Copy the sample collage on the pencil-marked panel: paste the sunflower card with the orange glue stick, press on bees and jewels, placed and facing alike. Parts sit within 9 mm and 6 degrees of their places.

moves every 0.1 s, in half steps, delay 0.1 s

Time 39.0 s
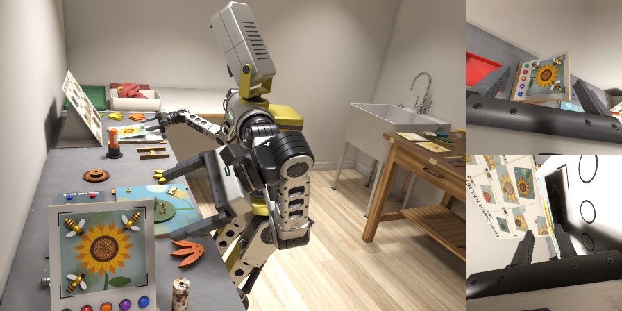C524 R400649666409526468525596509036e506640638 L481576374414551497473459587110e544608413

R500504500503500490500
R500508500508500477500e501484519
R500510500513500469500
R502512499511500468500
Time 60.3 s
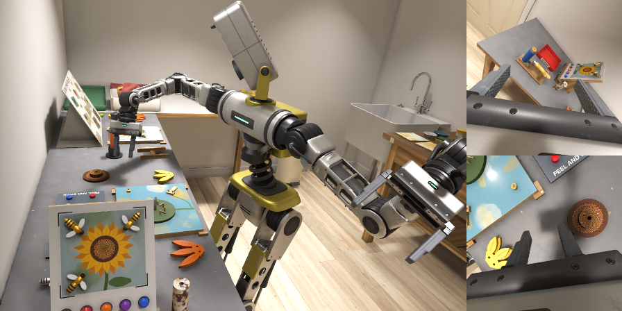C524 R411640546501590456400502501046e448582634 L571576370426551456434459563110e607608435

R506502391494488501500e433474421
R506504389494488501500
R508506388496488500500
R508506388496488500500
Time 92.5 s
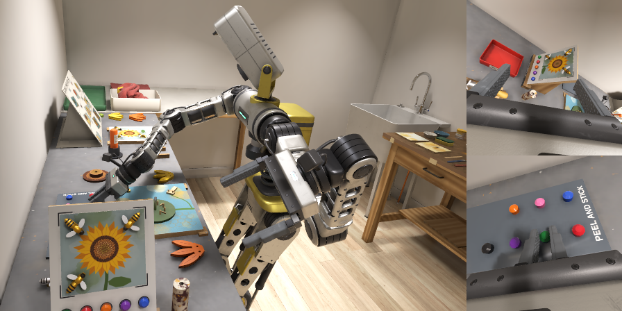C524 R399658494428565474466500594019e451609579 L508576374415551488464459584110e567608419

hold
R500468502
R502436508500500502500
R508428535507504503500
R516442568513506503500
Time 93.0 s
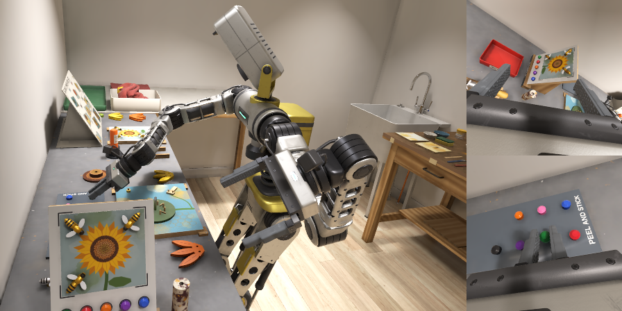C524 R400650496428564474466499594019e450606580 L508576374415551488464459584110e567608419

R519460592515508503500
R520472604515508503500
R520482610515510503500
R518484613513512503500
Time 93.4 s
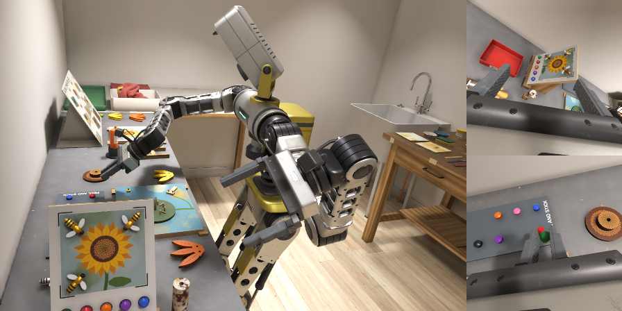C524 R404641516425565485471489595019e447600594 L508576374415551488464459584110e567608419

R518486611513514503500
R516488611511514504500
R516492611509516502500
R514494614509518502500
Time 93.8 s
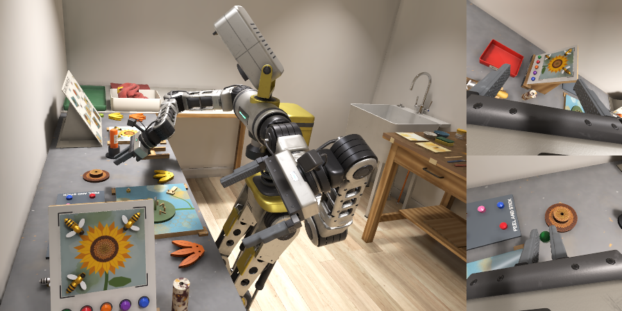C524 R408638539423563497480480596019e448597611 L508576374415551488464459584110e567608419

R514494614506518501500
R514496614504518501500
R512496612504520501500e536480576
R512498612502522501500
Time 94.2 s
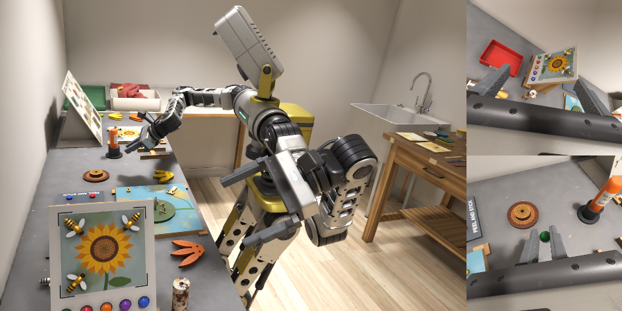C524 R411637564422562510493476597019e454595628 L508576374415551488464459584110e567608419

R512498612500522502500
R510500613500522502500
R509500611499522502500
R509502611497524503500
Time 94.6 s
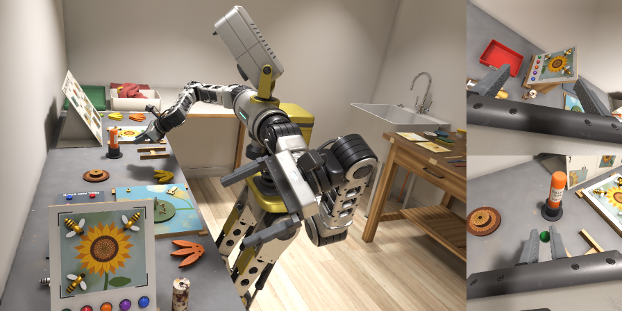C524 R413636588424561523509476597019e465592644 L508576374415551488464459584110e567608419

R509502611495526503500
R509504611495526503500
R509506611493526504500
R509508611491528504500
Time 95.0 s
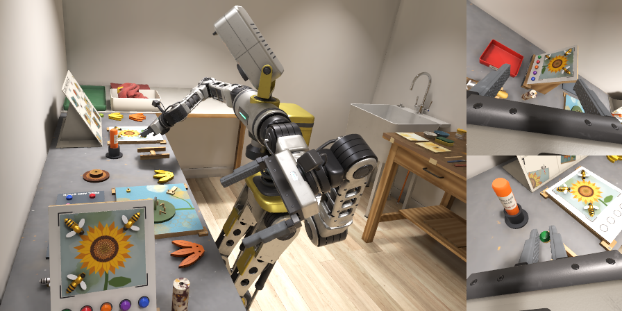C524 R415637612428561534528480594019e480588657 L508576374415551488464459584110e567608419

R509510611491528504500
R509512609489528505500
R509516609486530503500
R508522605484530504500
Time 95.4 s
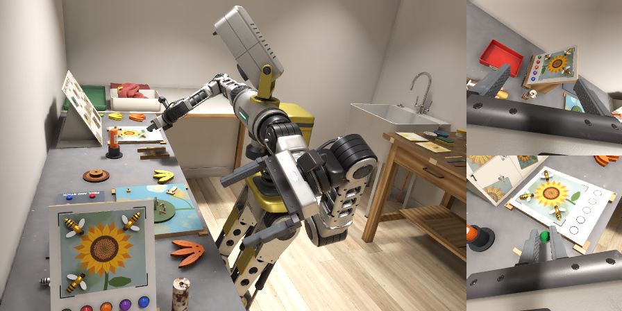C524 R417639636434561544548489587019e495583664 L508576374415551488464459584110e567608419

R507536591485528506500
R506550568487524505500
R505554538493514504500
R501552512
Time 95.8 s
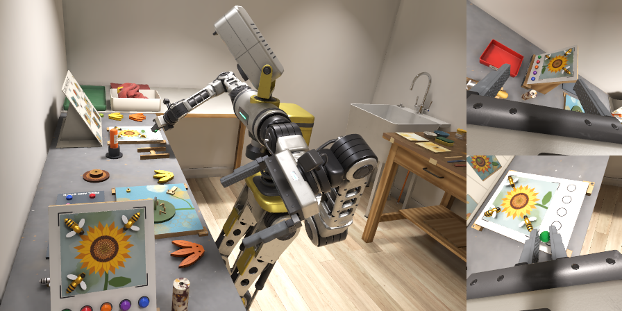C524 R419648654441564549564500577019e502580666 L508576374415551488464459584110e567608419

R500542500
R500532498
hold
R502506500500500498510
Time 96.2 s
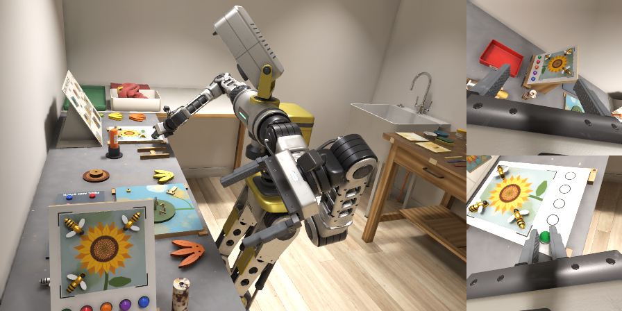C524 R419656655441564550565500576019e499582665 L508576374415551488464459584110e567608419

R502506500500500498508
hold
hold
R500498498
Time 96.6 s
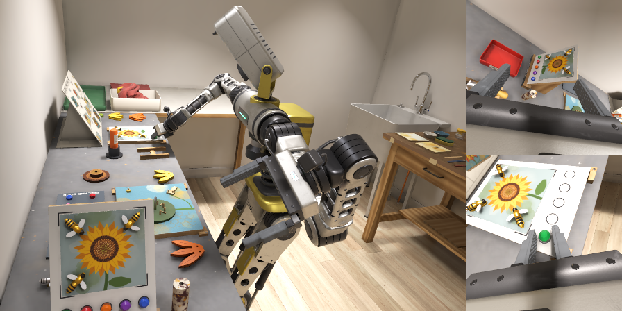C524 R419656654441564550565500576027e499583665 L508576374415551488464459584110e567608419

R498484500
R498470500
R500474500
hold
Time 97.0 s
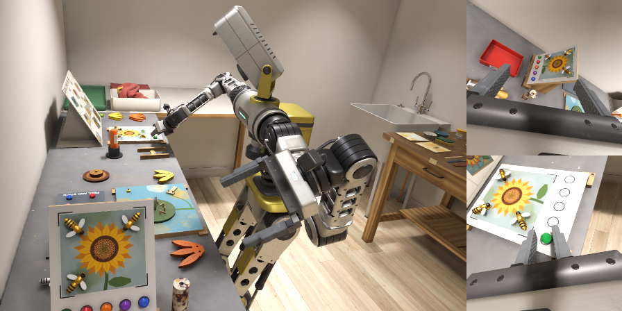C524 R419653654441564550565500576027e500582666 L508576374415551488464459584110e567608419

R500498500
hold
R500500500500500500474
hold
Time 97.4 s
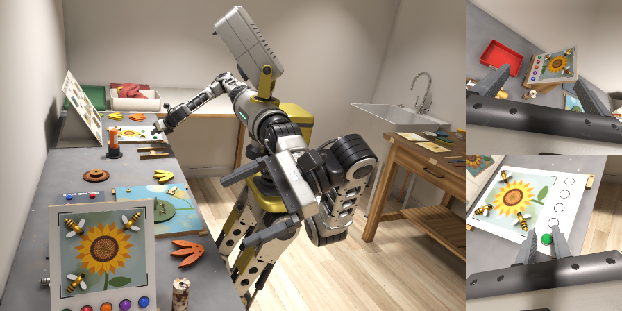C524 R419652654441564550565500576022e501581666 L508576374415551488464459584110e567608419

hold
R500500500
R500508500
R500520500
R500524500
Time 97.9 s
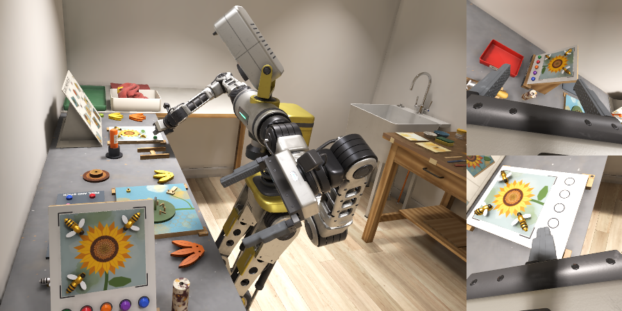C524 R419652654441564550565500576000e500582666 L508576374415551488464459584110e567608419

hold
hold
hold
hold
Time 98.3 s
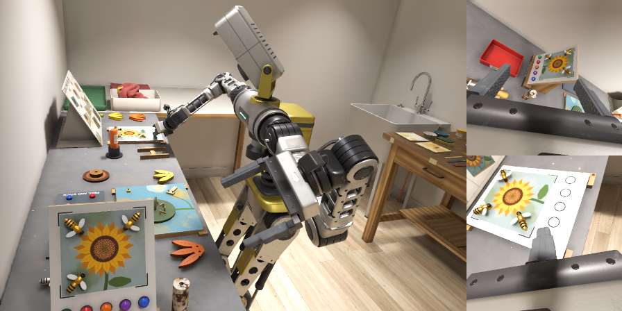C524 R418654654440563550565500576000e499582666 L508576374415551488464459584110e567608419

R503484497
R502454489497500497540
R492440457498496500540
R490452420500492500537
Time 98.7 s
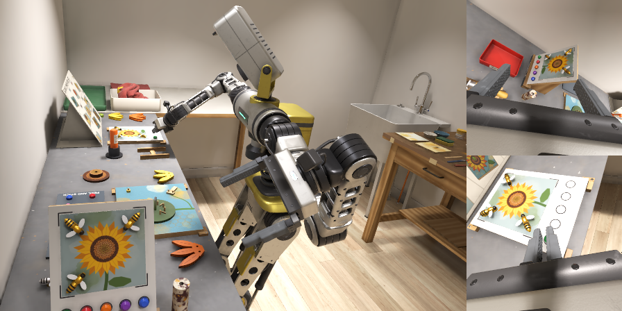C524 R419647653441564549564500576024e501581666 L508576374415551488464459584110e567608419

R485468399500490500500
R486480394500488500500
R488486394500488500500e428522472
R485490393500490500500e422518465
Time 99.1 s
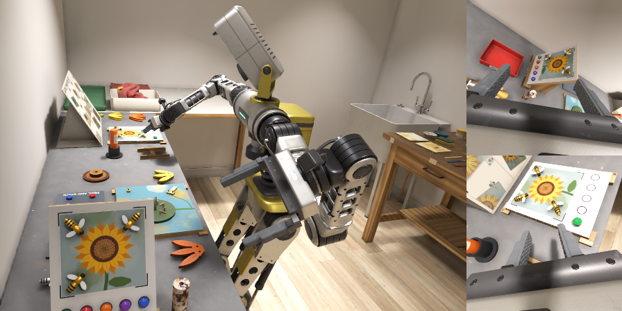C524 R416641631437564544558500582046e493585663 L508576374415551488464459584110e567608419

R483490393500490500500
R487496392500488498500
R487496392500488500500
R487498392500488500500
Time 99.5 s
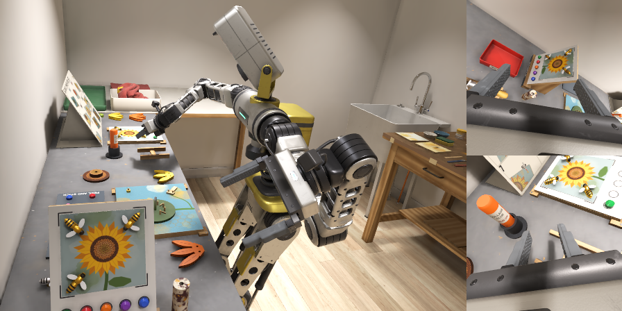C524 R413639607434564539551500586046e476589654 L508576374415551488464459584110e567608419

R485500393500490500500
R485502393500490500500
R487504392500488500500e442514419
R488506394500488500500e448508418
